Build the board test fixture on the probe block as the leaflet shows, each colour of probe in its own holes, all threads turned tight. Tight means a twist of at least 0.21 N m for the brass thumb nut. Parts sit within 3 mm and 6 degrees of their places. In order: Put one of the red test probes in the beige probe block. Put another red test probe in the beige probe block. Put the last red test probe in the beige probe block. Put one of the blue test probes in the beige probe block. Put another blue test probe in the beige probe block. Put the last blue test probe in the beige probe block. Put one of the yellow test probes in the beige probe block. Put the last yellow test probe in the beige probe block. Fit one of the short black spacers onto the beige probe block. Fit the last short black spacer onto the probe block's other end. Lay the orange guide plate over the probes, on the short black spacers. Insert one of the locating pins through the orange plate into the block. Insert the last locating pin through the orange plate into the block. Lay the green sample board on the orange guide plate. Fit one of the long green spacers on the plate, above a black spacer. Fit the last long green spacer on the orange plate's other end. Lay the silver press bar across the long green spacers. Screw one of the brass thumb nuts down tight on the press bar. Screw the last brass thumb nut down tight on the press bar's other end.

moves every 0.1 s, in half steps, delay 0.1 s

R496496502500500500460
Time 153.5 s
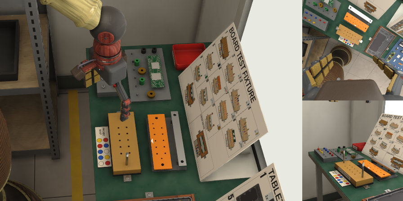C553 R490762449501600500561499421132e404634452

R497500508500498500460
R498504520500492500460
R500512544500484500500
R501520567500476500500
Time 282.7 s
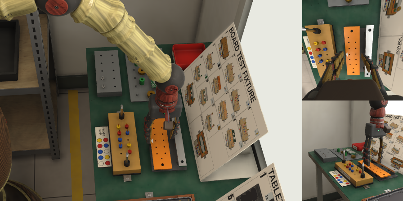C553 R531831468500600500599500510064e462684461

R496518500
R496508500
hold
hold
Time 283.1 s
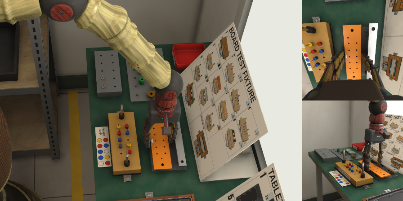C553 R531835468500600500599500510064e463686461

R498496501500500500481
hold
hold
hold
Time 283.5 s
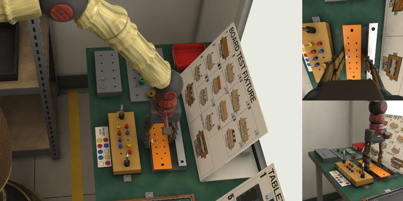C553 R531835468500600500599500510059e463686461

hold
hold
hold
hold
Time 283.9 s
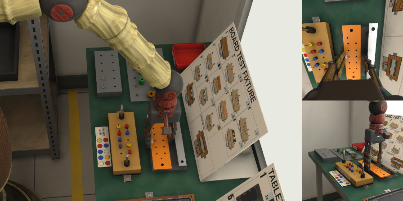C553 R531835468500600500599500510055e463686461

R497482499
R497464499
R494434501
R480414500
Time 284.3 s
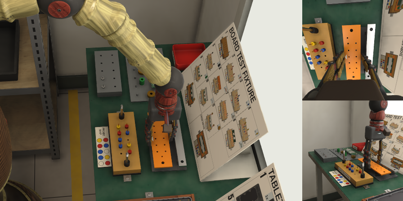C553 R530828468500600500599500510055e460681461

R458406499500498500500
R433418497
R413440496501498502500
R404464496
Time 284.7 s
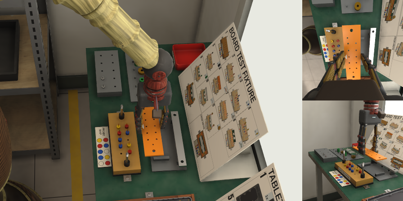C553 R517811467501600500599499512055e446664460

R413492496499498503500
R431512497
R461520500
R485520500
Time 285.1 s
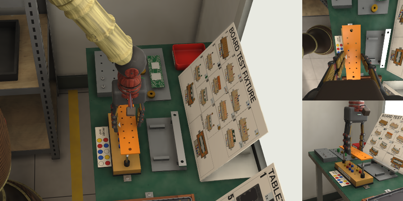C553 R503813466500600500599500512055e440660459

hold
R497500499
hold
hold
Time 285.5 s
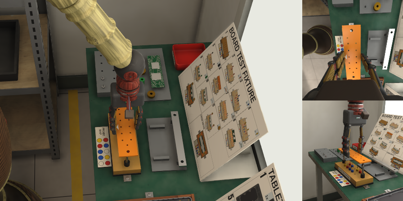C553 R503814466500600500599500512055e441661459

hold
hold
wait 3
R496498500
R496500500
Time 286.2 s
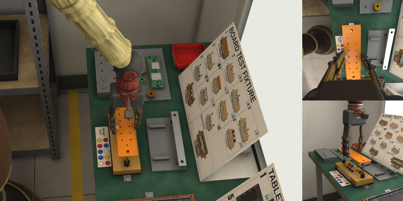C553 R503815466500600500599500512055e441661459

R497502499
R497502499
R497504499
R498504501
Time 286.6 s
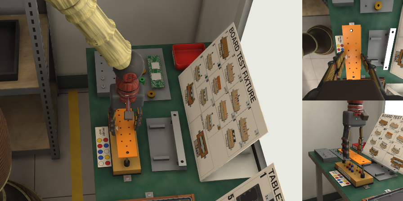C553 R503816466500600500599500512055e442662459

hold
hold
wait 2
R497506499
R497518499
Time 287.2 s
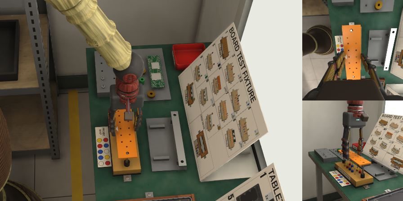C553 R503817466500600500599500513055e443663460

R498532501
R496540502
R498534501
R498522501
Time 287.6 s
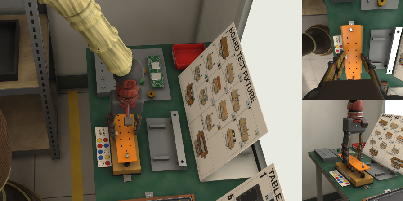C553 R503825466499600500599501512055e447668460

R498512501
R498508501
R497504499
hold
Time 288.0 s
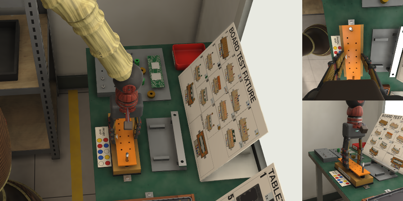C553 R503828466500600500599500513055e448670460

hold
R498498501500500500510
R498498501500500500509
hold
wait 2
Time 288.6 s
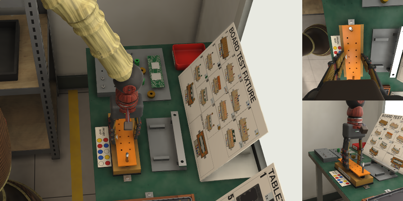C553 R503828466500600500599500513058e449670460

hold
hold
hold
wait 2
R497484499
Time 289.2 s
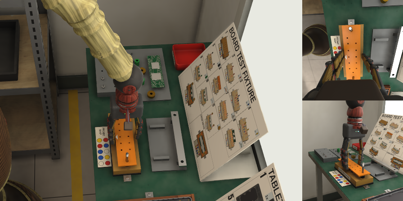C553 R503828466500600500599500513064e448670460

R497468499
R498442501
R496424506500500500460
R488424527500500500460
